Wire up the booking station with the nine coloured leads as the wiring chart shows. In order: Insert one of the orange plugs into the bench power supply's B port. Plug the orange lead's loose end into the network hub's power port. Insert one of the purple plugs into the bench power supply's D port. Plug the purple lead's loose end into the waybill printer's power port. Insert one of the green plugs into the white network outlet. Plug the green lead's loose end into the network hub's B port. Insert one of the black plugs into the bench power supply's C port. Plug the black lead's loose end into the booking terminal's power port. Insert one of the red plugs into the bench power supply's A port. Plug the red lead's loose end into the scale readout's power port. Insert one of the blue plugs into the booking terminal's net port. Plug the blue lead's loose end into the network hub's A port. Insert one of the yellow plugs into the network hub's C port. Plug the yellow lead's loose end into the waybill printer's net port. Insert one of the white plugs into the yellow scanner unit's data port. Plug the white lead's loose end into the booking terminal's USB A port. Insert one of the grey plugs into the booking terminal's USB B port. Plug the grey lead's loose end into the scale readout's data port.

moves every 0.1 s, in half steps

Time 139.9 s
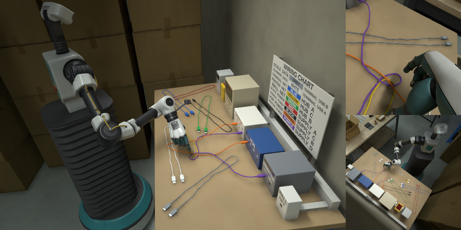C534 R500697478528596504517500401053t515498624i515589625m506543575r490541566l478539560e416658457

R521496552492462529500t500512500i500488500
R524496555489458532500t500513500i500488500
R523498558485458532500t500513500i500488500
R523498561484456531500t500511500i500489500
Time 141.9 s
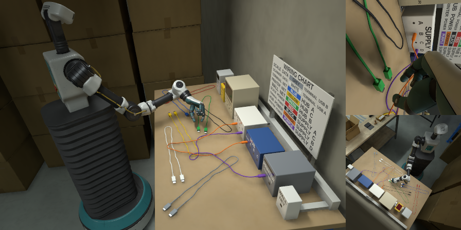C534 R518697529495570428600500493015t515526624i515568626m506543574r490540566l479539560e425675532

hold
hold
R498496501500500500500
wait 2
R495524497
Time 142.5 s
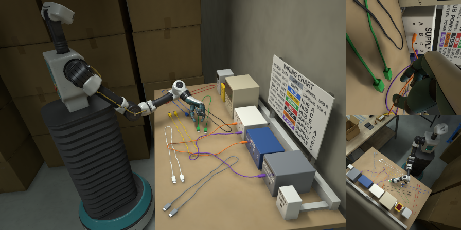C534 R518697529495569428600500493015t515526624i515568626m506543574r490540566l479539560e425675532

R495548494500502500500
R495558491
R498544494
R496532498
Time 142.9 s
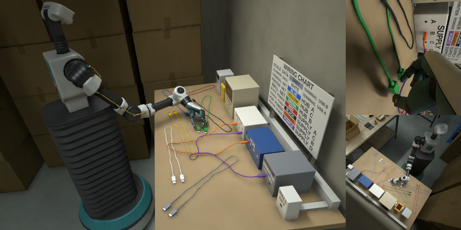C534 R518708527494569428600500492015t515526624i515568626m506543574r490540566l479539560e424676531

R497516500
R498504501
hold
hold
